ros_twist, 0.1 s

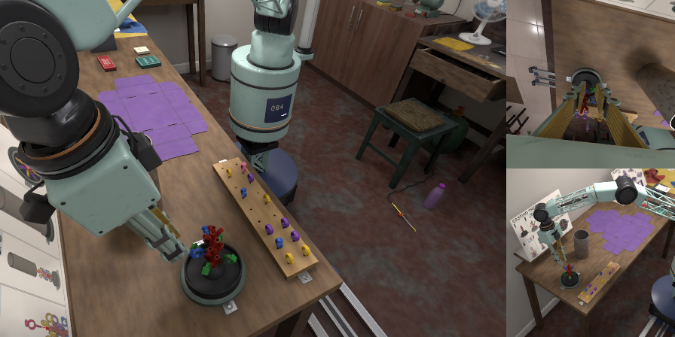R 733 -644 147, -1 32 -95, -100 -5 -1, 27. Base. Camera 1030 -699 579, -61 42 -67, 49 87 8

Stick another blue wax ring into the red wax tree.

twist: {linear: {x: -0.114, y: 0.028, z: -0.005}, angular: {x: -0.28, y: -0.01, z: 0.65}}
gripper: {position: 0.027}
cmd_vel: {linear: {x: 0.000, y: 0.000}, angular: {z: 0.00}}
